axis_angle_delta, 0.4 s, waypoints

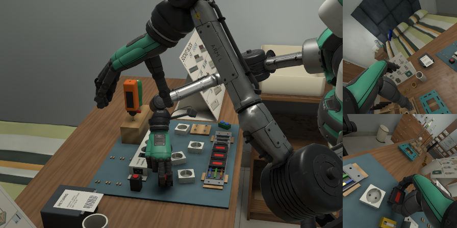R 534 -40 46, 0 0 -100, -20 98 0, 44, tips 15 17 124, 24 76 125, 7 76 125, -10 41 57, -22 41 52. L 497 299 462, 0 -1 -100, -100 0 0, 96, tips 15 12 123, 21 -106 124, 4 -106 125, -13 -107 122, -28 -104 102. Base. Camera 287 948 775, 20 -87 -45, -98 -20 -3

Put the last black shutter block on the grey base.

right position: -2.7 -1.3 2.3; rotation: -0.01 -0.01 -1.00 18.8; gripper: 3.0; thumb: 0.2 2.9 -0.7; index: -0.2 -1.5 -0.3; middle: -0.1 -1.4 -0.4; ring: -0.1 0.2 -0.2; little: 0.0 0.1 -0.1
left position: 0.0 0.0 0.0
base: 0.0 0.0 0.0
